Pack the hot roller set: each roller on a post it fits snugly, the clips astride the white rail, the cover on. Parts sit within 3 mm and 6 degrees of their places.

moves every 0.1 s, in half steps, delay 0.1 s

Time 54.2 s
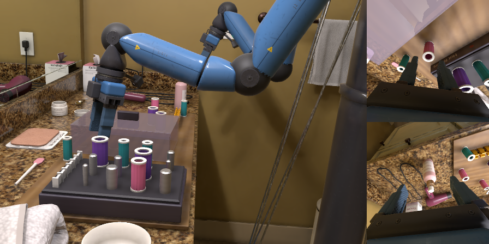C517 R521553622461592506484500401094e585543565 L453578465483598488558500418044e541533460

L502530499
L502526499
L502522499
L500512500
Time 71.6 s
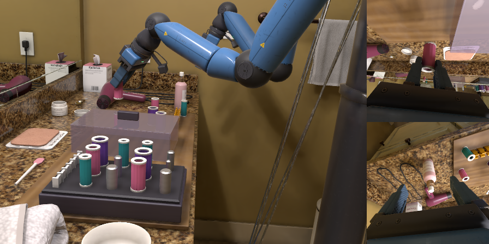C517 R521553622461592506484500401094e585543565 L454557533445581521465501406029e550535475

L541488401499476498500
L541490401498474501500
L542492400498474501500
L542490400500474500500
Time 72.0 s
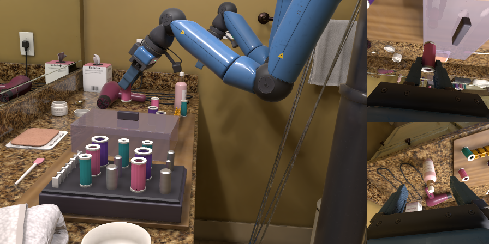C517 R521553622461592506484500401094e585543565 L463555512442581510483500401029e561540466

L542488400500474500500
L542490400499474498500
L542490400499474498500
L542490400498474501500
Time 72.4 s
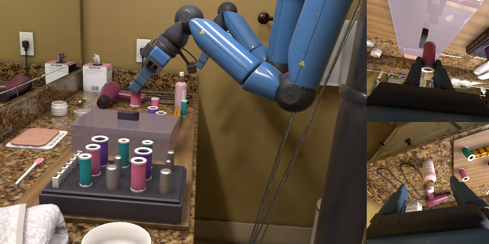C517 R521553622461592506484500401094e585543565 L472552490441581500502501400029e572542458

L544490401498476501500
L544490401499476498500
L542490400499476498500
L544490401500478500500
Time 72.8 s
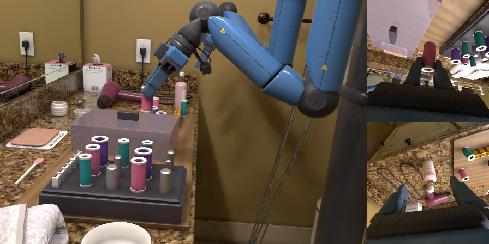C517 R521553622461592506484500401094e585543565 L482550468442581489520501402029e583543454

L544494401500478500500
L544502401497480500500
L541514405497482500500
L538528415500484500500
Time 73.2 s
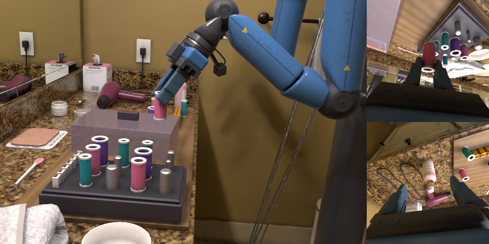C517 R521553622461592506484500401094e585543565 L492549447445581480534500406029e594542453

L527542440500486500500
L514548468498490501500
L504532488
hold
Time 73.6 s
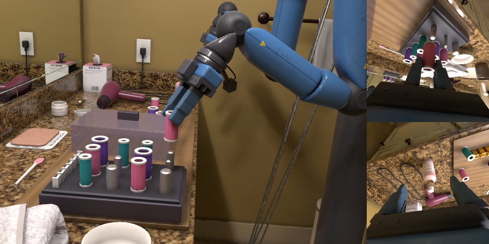C517 R521553622461592506484500401094e585543565 L497558436446581475542500409029e602540456

hold
hold
L503512500499500498500
L503526500
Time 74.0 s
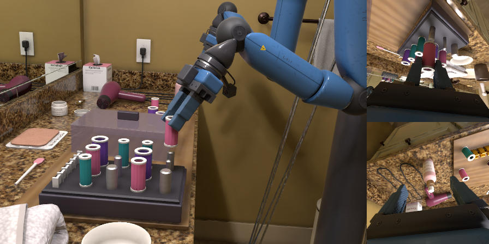C517 R521553622461592506484500401094e585543565 L497559436447581475542500409029e602540455

L500532500499500498500
L500534500
L500538500
L500540500
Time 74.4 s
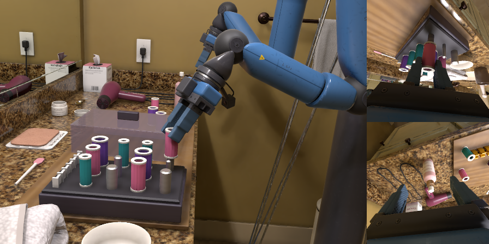C517 R521553622461592506484500401094e585543565 L496567436447581474542499409029e605540455

L502534499
L503528500500500500510
L501516502500500500507
L500504500
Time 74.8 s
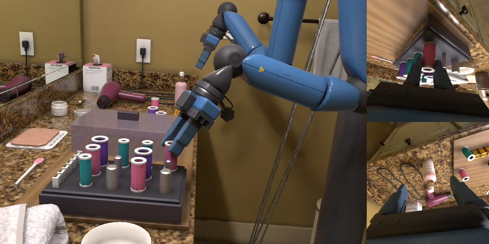C517 R521553622461592506484500401094e585543565 L497573436447581474542499409029e606539455

hold
L500494500
L500472500
L498452504500502500500
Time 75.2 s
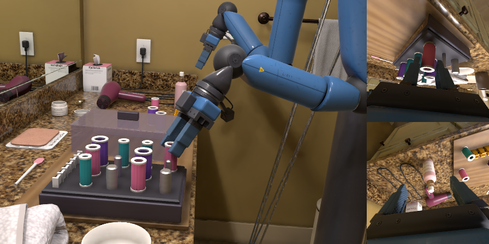C517 R521553622461592506484500401094e585543565 L497571436447581475542499409036e606539455

L497454527502506499500
L494470555502512496514
L489486583501520494500
L488498601503524493500
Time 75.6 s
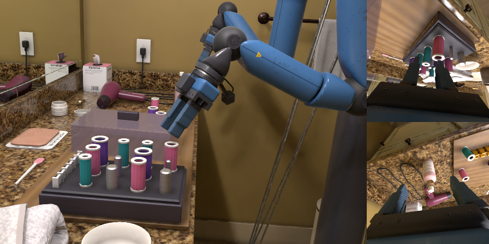C517 R521553622461592506484500401094e585543565 L495564447447582480534499406038e602540452

R500500500 L488508608504528492500
L488508608504532492500
L489508610503534491500
L491510609502534489500
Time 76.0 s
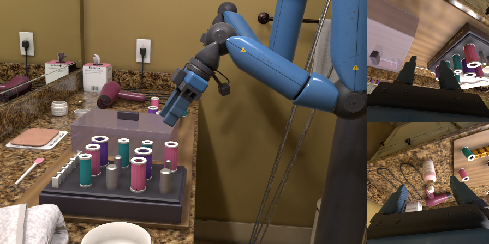C517 R521553622461592507484500401094e585543565 L493565471449586493512499401050e593542450

L489510607502536489500
L490508605502536489500
L490508605500536490500
L491508606500536490500
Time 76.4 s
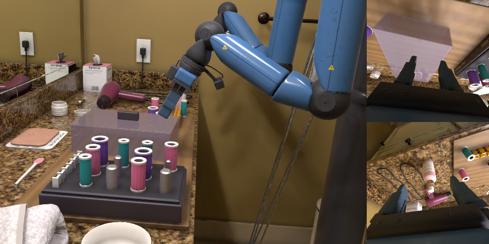C517 R521553622461592507484500401094e585543565 L491567494456590506485499401050e581543454

L491506606499534488500
L491506606498534490500
L491508606498532490500
L491508606499532491500
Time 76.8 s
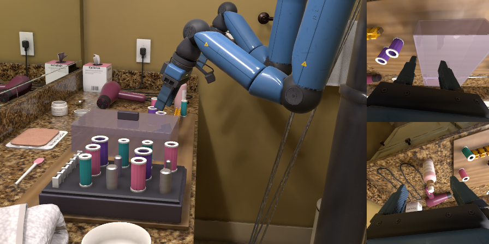C517 R521553622461592507484500401094e585543565 L489569517466593514461499408050e568541464

L492510603497530492500
L491514596498524494500
L494522572499518496500
L498528546500512497500
